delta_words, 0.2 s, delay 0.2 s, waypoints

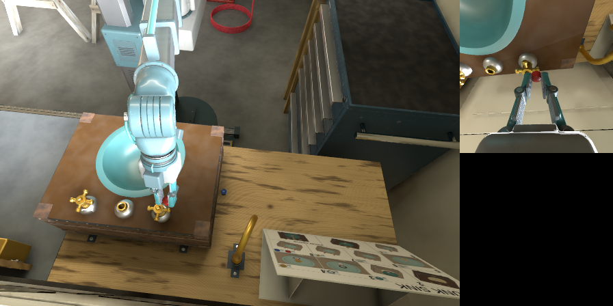R -130 570 203, -5 96 -29, 98 -1 -18, 18. Camera 823, 3 87 49, 100 -3 0

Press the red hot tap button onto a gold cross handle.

R left 23 up 3 near 10 tipnear 2 ccw 12 tipleft 1 close 17
